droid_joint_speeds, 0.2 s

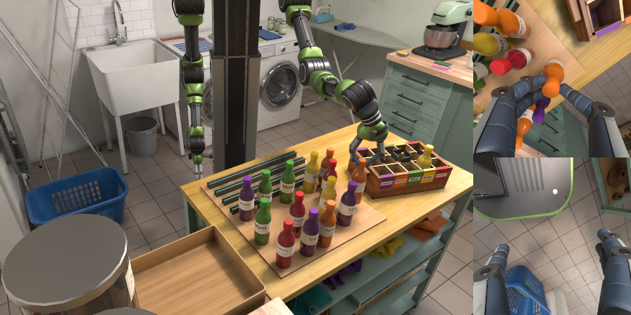R joints 3 -24 64 -2 -74 -1, 100 -224 573, 9 0 -100, 100 -1 9, 126, tips 0 -75 146, 12 74 147, -12 74 147. L joints 1 50 56 -33 -87 -121, 763 291 1067, -2 -3 -100, 43 90 -4, 17, tips 0 18 145, 12 -17 147, -12 -16 147. Torso joints 706. Base. Camera 1658 -284 1731, -82 14 -56, 16 99 1

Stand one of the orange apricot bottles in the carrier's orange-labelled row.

[-0.02, 0.00, 0.00, 0.01, 0.00, 0.01, 0.00, 0.000, 0.000, 0.000, 0.000, 0.000, 0.000, 0.000, 0.000, 0.000, 0.24, 0.04, 0.44, 0.13, -0.31, -0.43, 0.98, 0.000, -0.020, -0.010, 0.000, 0.010, -0.007, 0.000, 0.008, -0.007, 0.000, 0.000, 0.000, 0.00]
